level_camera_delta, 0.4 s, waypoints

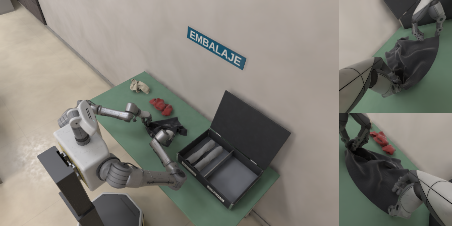R 17 1571 1116, 0 100 0, 45 0 89, 40, tips 14 23 134, 25 78 135, 7 79 135, -11 80 131. L -149 1565 1278, 1 100 0, -95 1 -31, 0, tips 17 -42 135, 26 -56 136, 7 -57 135, -11 -52 132. Base. Camera 1603, 2 75 67, 100 -2 0

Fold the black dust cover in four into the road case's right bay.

R501512500500500500500t500500500i500499500r500501500 L500500500t504469486i495518492m499509496r500500500
